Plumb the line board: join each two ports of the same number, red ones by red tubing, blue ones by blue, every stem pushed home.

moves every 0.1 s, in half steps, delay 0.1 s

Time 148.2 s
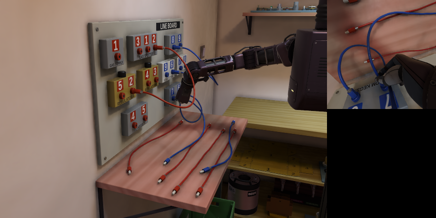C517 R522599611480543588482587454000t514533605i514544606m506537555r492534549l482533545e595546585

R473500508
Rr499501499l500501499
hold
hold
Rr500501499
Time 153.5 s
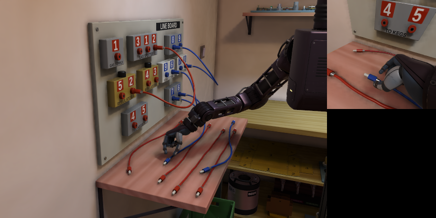C517 R506626519480586454409500541012t513522605i513557606m505536562r492534555l482533550e595583562

R492508487
R484520480500502500500
R484528480
R492528487
R499518494
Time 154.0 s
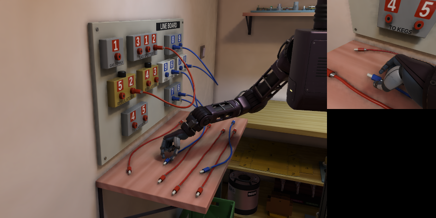C517 R503630516479586454409500542012t513522605i513557606m505536562r492534555l482533550e594586558

hold
hold
R499498497
hold
hold
Rt500505500i500494500
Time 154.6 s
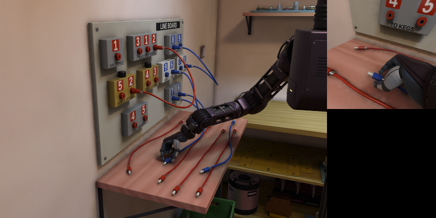C517 R503632515479586454409500542012t513522605i513557606m505536562r492534555l482533550e593587557

hold
Rt500505500i500494500
Rt499505500i500494500
Rt499503500
Rt501509497i502490496m500500499r500500499l500500499
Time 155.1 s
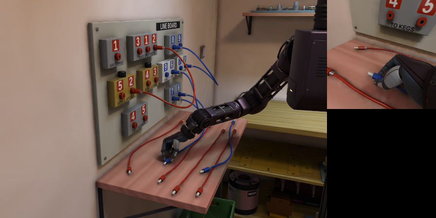C517 R503632515479586454409500542005t513526605i513551606m505536562r492534555l482533550e593587557

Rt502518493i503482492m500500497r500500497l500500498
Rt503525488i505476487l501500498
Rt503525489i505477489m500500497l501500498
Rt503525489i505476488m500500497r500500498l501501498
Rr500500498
